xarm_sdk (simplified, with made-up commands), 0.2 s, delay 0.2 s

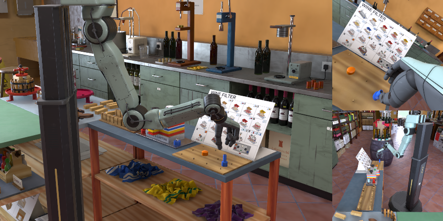R 622 6 106, -3 10 -99, 76 65 5, 40, tips 19 27 149, 31 85 150, 9 86 150, -13 49 80. Base. Camera 353 -1784 763, 0 96 -27, 100 0 -1
arm.set_servo_cartesian([621.6, 6.3, 106.4, 177.2, -5.5, 131.1])
arm.set_gripper_position(293)
arm.move_thumb(19.4, 26.7, 148.8)
arm.move_index(31.0, 85.4, 150.0)
arm.move_middle(8.7, 85.5, 150.0)
arm.move_ring(-13.4, 48.7, 79.6)
base.move(0.0, 0.0, 0.0)

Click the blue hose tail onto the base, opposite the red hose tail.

arm.set_servo_cartesian([623.4, 2.6, 89.6, 177.1, -5.0, 130.9])
arm.set_gripper_position(292)
arm.move_thumb(19.0, 26.9, 148.8)
arm.move_middle(8.6, 86.3, 150.0)
arm.move_ring(-13.4, 48.7, 79.7)
